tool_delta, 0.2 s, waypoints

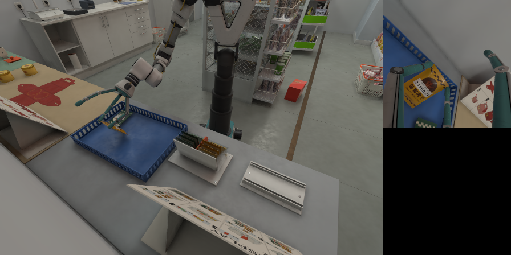R -398 474 578, -55 44 -71, -84 -35 43, 126, tips 0 -50 200, 95 55 195, -42 25 200. Base. Camera 617, -2 68 74, 100 3 0

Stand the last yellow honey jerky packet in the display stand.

R538485438495522494485t500511499m510486499 B500500500
